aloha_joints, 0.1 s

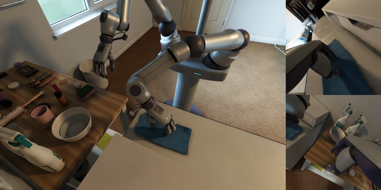R joints 7 19 123 -86 9 64, 531 -301 911, -3 0 -100, 100 9 -3, 44, tips 17 21 137, 25 81 138, 5 82 138, -15 82 134. L joints -28 82 49 -47 90 142, 611 56 757, 0 3 -100, 9 -100 -3, 45, tips 16 -20 137, 25 -82 138, 6 -82 137, -15 -83 134. Camera 924 191 1358, -56 -40 -73, -54 84 -5
[-0.487, 1.424, 0.864, -0.815, 1.565, 2.483, 0.43, 0.016, -0.020, 0.137, 0.025, -0.082, 0.138, 0.006, -0.082, 0.137, -0.015, -0.083, 0.134, 0.129, 0.324, 2.151, -1.506, 0.157, 1.124, 0.42, 0.017, 0.021, 0.137, 0.025, 0.081, 0.138, 0.005, 0.082, 0.138, -0.015, 0.082, 0.134]

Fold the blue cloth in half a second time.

[-0.485, 1.428, 0.865, -0.816, 1.560, 2.486, 0.42, 0.016, -0.021, 0.137, 0.025, -0.082, 0.138, 0.005, -0.082, 0.138, -0.015, -0.082, 0.134, 0.129, 0.324, 2.150, -1.504, 0.157, 1.123, 0.42, 0.017, 0.020, 0.136, 0.025, 0.081, 0.138, 0.005, 0.082, 0.138, -0.015, 0.082, 0.134]
